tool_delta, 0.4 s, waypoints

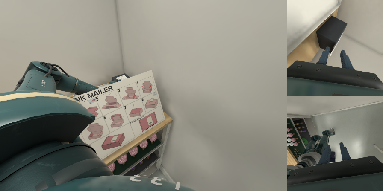R 397 249 -268, -10 99 10, 64 14 -75, 30. L -170 463 682, 10 23 97, -19 -95 25, 36. Base. Head 39 40. Camera 1409, 0 64 77, 100 0 0

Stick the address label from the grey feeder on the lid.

R500500500 L468497528500500500500 B500500500 E500500
